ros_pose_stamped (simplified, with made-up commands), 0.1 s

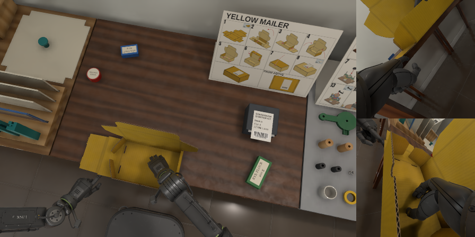R 421 -38 794, 0 0 -100, 67 74 0, 33, tips 14 18 104, 18 60 104, 4 66 104, -10 67 102, -23 68 92. L 316 207 723, 29 -11 -95, -87 38 -31, 0, tips 36 -67 75, 22 -120 81, 4 -30 60, -8 -28 54, -17 -29 51. Base. Camera 342 -141 1830, 28 6 -96, 20 -98 0
right_pose: {position: {x: 0.4214, y: -0.0380, z: 0.7942}, orientation: {x: -0.362, y: -0.932, z: 0.000, w: 0.000}}
right_gripper: {position: 0.0325}
right_thumb: {thumb_x: 0.0141, thumb_y: 0.0179, thumb_z: 0.1037}
right_index: {index_x: 0.0179, index_y: 0.0605, index_z: 0.1045}
right_middle: {middle_x: 0.0036, middle_y: 0.0656, middle_z: 0.1044}
right_ring: {ring_x: -0.0105, ring_y: 0.0673, ring_z: 0.1022}
right_little: {little_x: -0.0230, little_y: 0.0685, little_z: 0.0918}
left_pose: {position: {x: 0.3160, y: 0.2070, z: 0.7234}, orientation: {x: -0.543, y: 0.825, z: -0.126, w: 0.090}}
left_gripper: {position: 0.0000}
left_thumb: {thumb_x: 0.0362, thumb_y: -0.0674, thumb_z: 0.0750}
left_index: {index_x: 0.0223, index_y: -0.1201, index_z: 0.0812}
left_middle: {middle_x: 0.0045, middle_y: -0.0297, middle_z: 0.0604}
left_ring: {ring_x: -0.0080, ring_y: -0.0282, ring_z: 0.0544}
left_little: {little_x: -0.0169, little_y: -0.0289, little_z: 0.0511}
base: {forward: 0.0000, left: 0.0000, turn_left: 0.000}

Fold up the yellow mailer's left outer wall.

right_pose: {position: {x: 0.4207, y: -0.0396, z: 0.7834}, orientation: {x: -0.362, y: -0.932, z: 0.002, w: 0.000}}
right_gripper: {position: 0.0398}
right_thumb: {thumb_x: 0.0131, thumb_y: 0.0139, thumb_z: 0.1044}
right_index: {index_x: 0.0171, index_y: 0.0651, index_z: 0.1054}
right_middle: {middle_x: 0.0035, middle_y: 0.0663, middle_z: 0.1048}
right_ring: {ring_x: -0.0105, ring_y: 0.0675, ring_z: 0.1023}
right_little: {little_x: -0.0229, little_y: 0.0683, little_z: 0.0918}
left_pose: {position: {x: 0.3213, y: 0.2110, z: 0.7517}, orientation: {x: -0.513, y: 0.849, z: -0.105, w: 0.071}}
left_index: {index_x: 0.0217, index_y: -0.1205, index_z: 0.0808}
left_middle: {middle_x: 0.0045, middle_y: -0.0296, middle_z: 0.0604}
left_ring: {ring_x: -0.0077, ring_y: -0.0277, ring_z: 0.0553}
left_little: {little_x: -0.0163, little_y: -0.0290, little_z: 0.0511}
base: {forward: -0.0001, left: 0.0000, turn_left: 0.000}
